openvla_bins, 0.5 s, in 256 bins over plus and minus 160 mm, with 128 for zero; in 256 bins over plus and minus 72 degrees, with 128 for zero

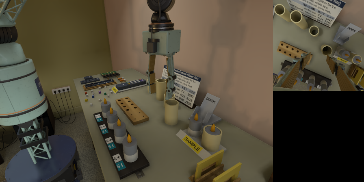R 101 -1 647, 5 91 42, 67 27 -69, 77. Base. Camera 430, -6 -91 -42

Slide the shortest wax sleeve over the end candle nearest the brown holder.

172 109 204 127 115 122 111 128 128 128
